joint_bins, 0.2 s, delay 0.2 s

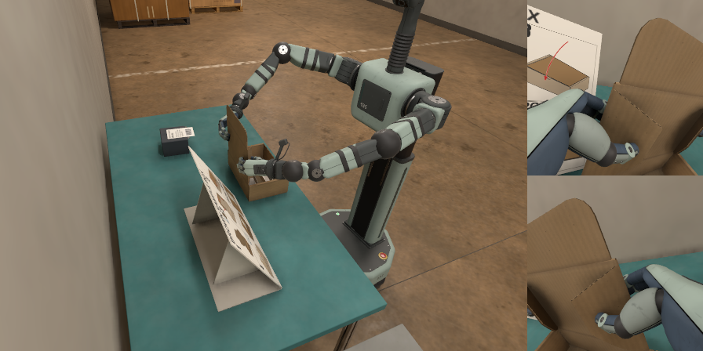R joints 109 42 25 77 -36 -11 9, 654 -202 171, 15 93 -34, 99 -16 1, 18, tips 12 21 104, 17 52 105, 3 52 104, -11 51 103. L joints 91 15 54 50 -20 -24 5, 683 -39 168, -15 -92 -35, -99 16 0, 24, tips 12 -13 104, 18 -50 105, 3 -49 105, -11 -50 102. Torso joints 753. Base. Camera 1152 774 854, -44 -65 -63, -85 53 5

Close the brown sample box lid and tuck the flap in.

127 127 129 126 129 128 129 0 127 128 129 128 124 125 128 125 127 128 128 128 127 126 129 125 128 127 128 55 128 128 128 128 130 128 128 126 127 128 130 128 128 128 128 128
